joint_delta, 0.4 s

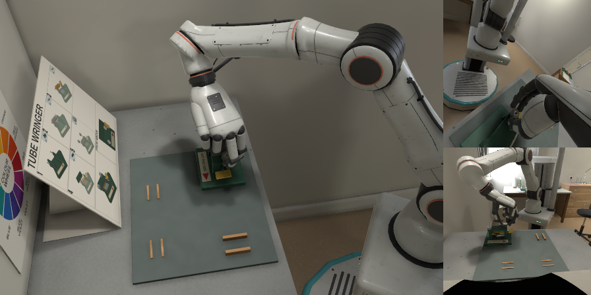R joints 4 34 74 -26 130 168, 576 24 113, 0 0 -100, -77 63 0, 24, tips 22 44 177, 34 88 178, 8 91 178, -15 61 80, -31 59 72. Torso joints 396. Base. Camera 251 732 934, 30 -63 -72, -91 -41 -2

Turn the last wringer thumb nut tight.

R488512480448541431506t500496500i500504500m501501500r500497511l501497509
